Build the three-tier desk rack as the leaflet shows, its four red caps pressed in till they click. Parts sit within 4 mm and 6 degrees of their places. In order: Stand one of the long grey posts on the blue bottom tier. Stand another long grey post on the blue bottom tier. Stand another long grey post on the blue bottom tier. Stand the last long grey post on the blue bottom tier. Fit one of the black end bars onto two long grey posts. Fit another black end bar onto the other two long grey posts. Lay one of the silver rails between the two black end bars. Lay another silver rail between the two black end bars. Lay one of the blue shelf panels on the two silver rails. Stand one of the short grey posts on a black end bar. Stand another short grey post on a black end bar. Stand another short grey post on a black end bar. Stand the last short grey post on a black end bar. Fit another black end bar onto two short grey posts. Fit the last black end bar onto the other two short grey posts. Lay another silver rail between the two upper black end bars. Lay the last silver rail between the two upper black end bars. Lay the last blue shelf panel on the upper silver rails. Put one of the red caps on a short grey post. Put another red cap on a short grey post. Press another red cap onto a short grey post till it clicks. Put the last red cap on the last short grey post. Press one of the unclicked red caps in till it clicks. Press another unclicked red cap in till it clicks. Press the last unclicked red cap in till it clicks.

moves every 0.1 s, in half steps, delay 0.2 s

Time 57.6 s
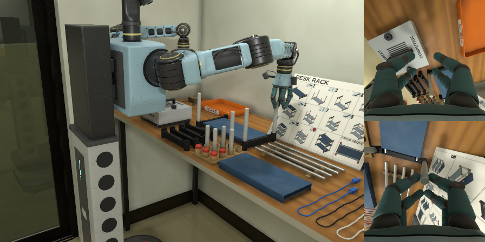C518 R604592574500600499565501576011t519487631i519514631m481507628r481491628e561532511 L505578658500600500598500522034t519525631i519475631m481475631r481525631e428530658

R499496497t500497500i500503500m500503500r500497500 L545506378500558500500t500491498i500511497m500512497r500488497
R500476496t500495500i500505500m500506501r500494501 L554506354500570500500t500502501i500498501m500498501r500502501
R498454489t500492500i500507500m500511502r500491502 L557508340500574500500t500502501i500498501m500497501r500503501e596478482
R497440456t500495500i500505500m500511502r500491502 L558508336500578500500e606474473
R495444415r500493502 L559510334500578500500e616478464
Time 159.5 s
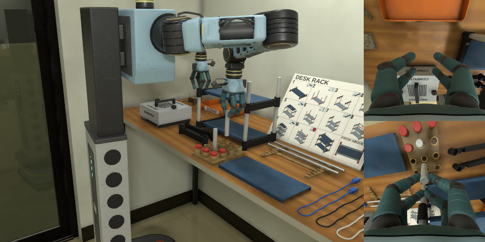C518 R550590548500600500461500592010t519487630i519513630m481505628r481494628e568513478 L527593665500600500557500418034t519525631i519475631m481475631r481525631e452519665

R447420632502568501500i500483493r500509496
R449420633502568501500t500510496i500485493m500492496r500508496
R449420633502570501500t500509496i500486494m500494497r500506497
R451418633502570501500t500508497i500488495m500495498r500505498e448466624
R450420631503570499500t500507497m500496498r500504498
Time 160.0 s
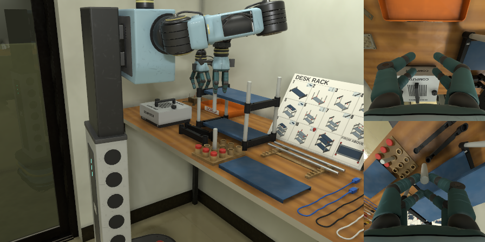C518 R540574575500600499505501600010t519487630i519514631m481505628r481494628e566506504 L527593665500600500557499418034t519525631i519475631m481475631r481525631e452519665

R451430627503566499500
R455444618503562499500
R464468598504552500500
R473486573504540500500
R486498544504526500500t500508497i500486494m500494497r500506497
